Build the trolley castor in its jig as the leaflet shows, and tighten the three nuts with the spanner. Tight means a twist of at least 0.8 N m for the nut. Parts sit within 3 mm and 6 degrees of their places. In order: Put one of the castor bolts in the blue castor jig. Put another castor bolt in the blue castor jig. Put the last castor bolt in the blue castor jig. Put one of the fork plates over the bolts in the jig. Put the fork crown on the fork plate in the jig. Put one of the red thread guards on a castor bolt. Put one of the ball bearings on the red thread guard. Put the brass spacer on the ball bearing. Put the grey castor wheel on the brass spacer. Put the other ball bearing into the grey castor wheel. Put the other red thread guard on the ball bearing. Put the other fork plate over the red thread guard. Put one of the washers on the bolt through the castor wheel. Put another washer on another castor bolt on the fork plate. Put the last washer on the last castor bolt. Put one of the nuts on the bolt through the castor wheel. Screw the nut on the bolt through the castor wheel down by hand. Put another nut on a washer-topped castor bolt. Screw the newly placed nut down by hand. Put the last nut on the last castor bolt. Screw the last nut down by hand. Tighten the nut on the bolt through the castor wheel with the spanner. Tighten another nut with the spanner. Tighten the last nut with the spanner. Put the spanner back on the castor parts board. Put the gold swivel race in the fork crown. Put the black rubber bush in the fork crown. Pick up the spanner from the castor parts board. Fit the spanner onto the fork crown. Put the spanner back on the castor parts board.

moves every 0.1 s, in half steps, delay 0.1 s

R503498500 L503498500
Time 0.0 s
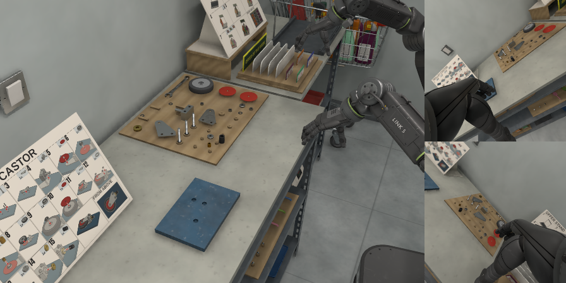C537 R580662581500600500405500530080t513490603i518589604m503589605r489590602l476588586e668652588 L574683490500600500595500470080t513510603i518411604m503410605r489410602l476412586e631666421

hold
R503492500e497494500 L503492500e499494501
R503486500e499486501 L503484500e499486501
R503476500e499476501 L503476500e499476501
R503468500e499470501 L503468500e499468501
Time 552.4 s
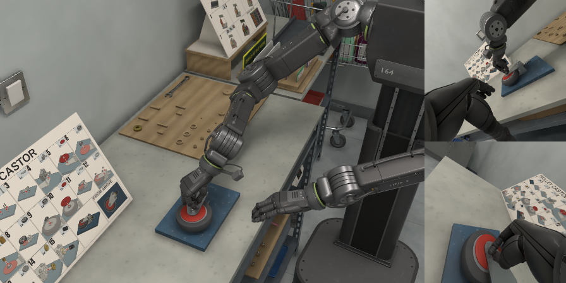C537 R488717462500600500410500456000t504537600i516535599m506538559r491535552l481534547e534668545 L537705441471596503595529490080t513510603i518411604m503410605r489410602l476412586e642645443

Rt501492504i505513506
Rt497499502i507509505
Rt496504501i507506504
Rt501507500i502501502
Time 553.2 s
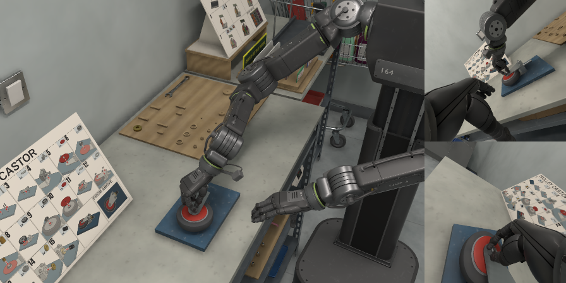C537 R488717462500600500410500456000t504533604i519543604m506538558r491535552l481534548e534667545 L537705441471596503595529490080t513510603i518411604m503410605r489410602l476412586e642645443

Rt513509497
Rt511511496i498491495
Rt507511495i498490494
Rt507512494i498489494
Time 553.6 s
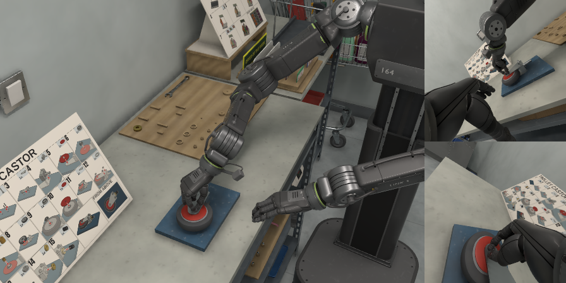C537 R488717462500600500410500456000t512533604i518542604m506538558r491535552l481534548e534667545 L537705441471596503595529490080t513510603i518411604m503410605r489410602l476412586e642645443

Rt507513494
hold
hold
Rt500512495i502488494
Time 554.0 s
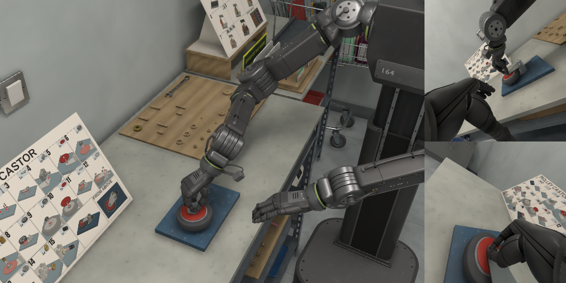C537 R488717461500600500410500455000t514533603i514544604m506538558r491535552l481534548e534668544 L537705441471596503595530490080t513510603i518411604m503410605r489410602l476412586e642645443

Rt499503498i501496497
Rt498494501i499505500
Rt498492501i499506501
Rt498493501
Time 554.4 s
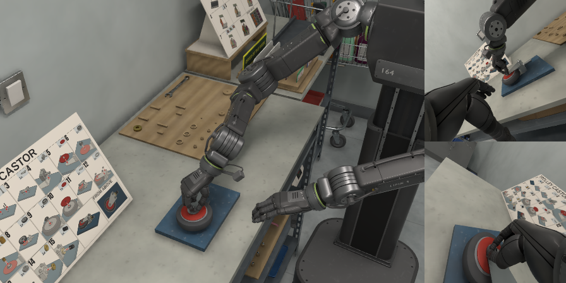C537 R488717462500600500410500455000t515531603i515545603m506538559r491535552l481534548e534668545 L537705441471596503595529490080t513510603i518411604m503410605r489410602l476412586e642645443

Rt498495500
Rt497498501i500505501
Rt498499500
Rt501501500i500501500m500500501r500500501
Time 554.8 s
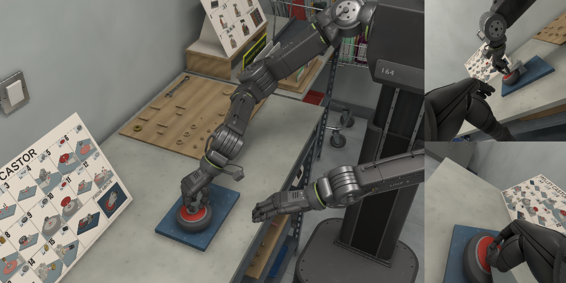C537 R488717462500600500410500455005t512525604i515547604m506538558r491535552l481534548e534668545 L537705441471596503595530490080t513510603i518411604m503410605r489410602l476412586e642645443

Rt501501500i499504501m500499503r500499503l501499502
Ri499505502m499499503r500499504
Rt500499501i498508502m499499503l501499502
Ri498509502
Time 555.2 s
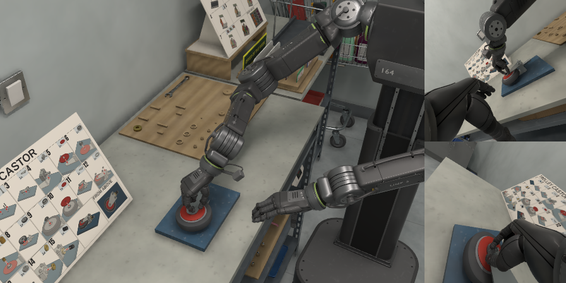C537 R488717462500600500410500455004t513526604i515548604m505537561r491534555l482533549e534668545 L537705441471596503595529490080t513510603i518411604m503410605r489410602l476412586e642645443

Ri497509502
R500498503t500499500i497509501
Ri496510501
R498500504t500498500
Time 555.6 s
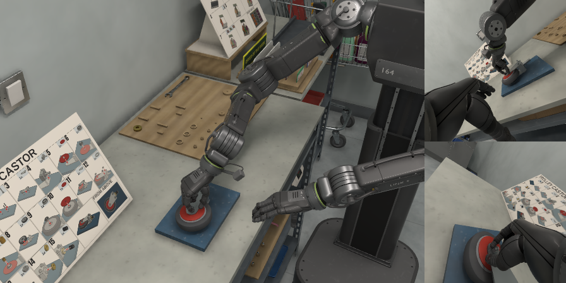C537 R488717462500600500410500455006t513525604i515551605m505537563r492534556l481533550e534667545 L537705441471596503595530490080t513510603i518411604m503410605r489410602l476412586e642645443

Ri495508501
Ri499499500
Ri501495499
R504496502t500504500i501491499
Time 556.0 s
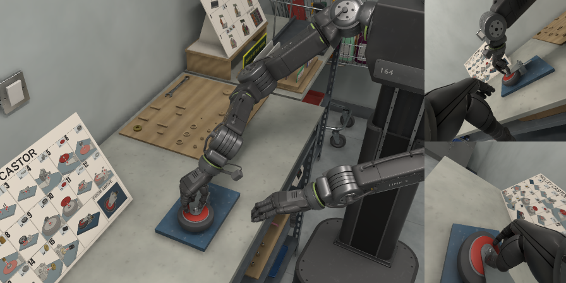C537 R487717463500600500410500456011t513524604i512559606m505537563r491534556l482533550e533667545 L537705441471596503595529489080t513510603i518411604m503410605r489410602l476412586e642645443

hold
Rt500504500i501495500
Rt500499500i501495500
Ri501495500
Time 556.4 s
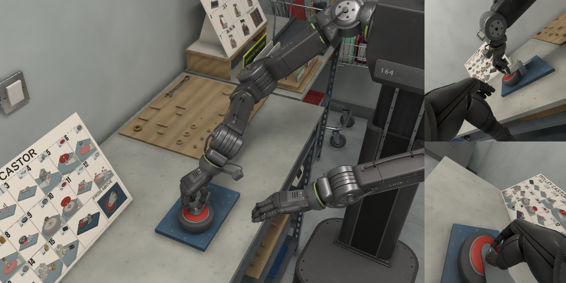C537 R488717463500600500410500456005t513526605i513552606m505537563r491534556l482533550e533667545 L537705441471596503595529490080t513510603i518411604m503410605r489410602l476412586e642645443

R503500500t500504499i500496499r500500499
Rt501509498i501494497m500500497r500500497l500500498
R504502502l501500498
R504502502t501508498i501494498l501500498
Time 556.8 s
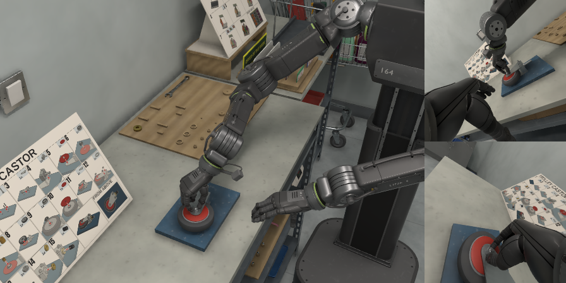C537 R487717462500600500410500456004t512527604i513550605m505537561r491534554l482533549e533667545 L537705441471596503595529490080t513510603i518411604m503410605r489410602l476412586e642645443

Rt501508498i501493498m500500497r500500498l501500498
Rt501509498i501491498r500500498
Rt501511497i501490497m500500497r500500498l500500498
R503502500t501512496i501488496m500500497r500500498l500500498
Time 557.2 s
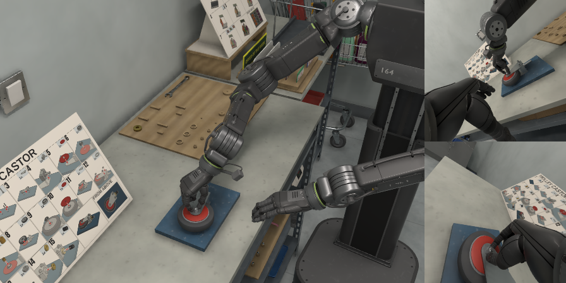C537 R488717463500600500410500456002t513528604i513550605m505537558r492534552l483533547e534668545 L537705441471596503595529490080t513510603i518411604m503410605r489410602l476412586e642645443

Rt501513496i502487495r500500498
R503502500t502514495i503486494m500500498r500500498l500501498
R503500500i502487495m500500498r500501498
Rt502514495
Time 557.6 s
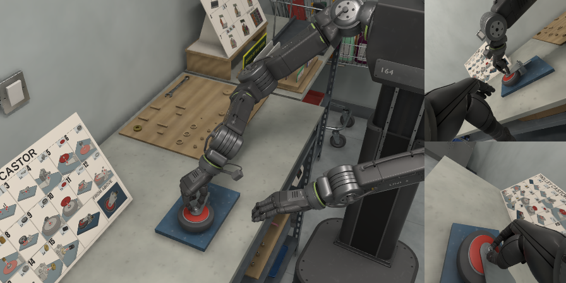C537 R487717463499600500410500456000t512530604i515547604m506537555r492534549l482533544e534668545 L537705441471596503595529489080t513510603i518411604m503410605r489410602l476412586e642645443

Rm500501498r500501499l500501499
hold
R504502499
Rr499501499
